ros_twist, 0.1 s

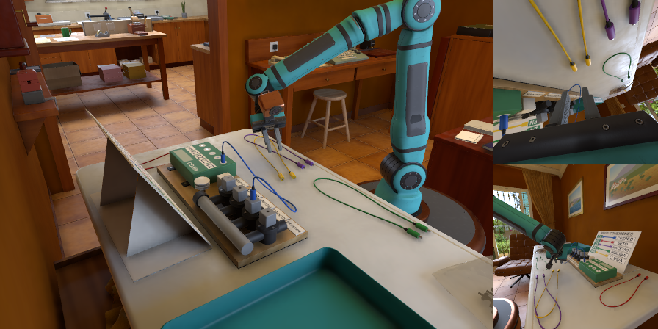R 617 34 93, 0 74 -67, -98 14 14, 24. Camera 980 999 558, -24 -86 -46, -96 27 -1

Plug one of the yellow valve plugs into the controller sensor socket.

twist: {linear: {x: -0.016, y: 0.029, z: -0.073}, angular: {x: -0.08, y: -0.28, z: 0.30}}
gripper: {position: 0.024}
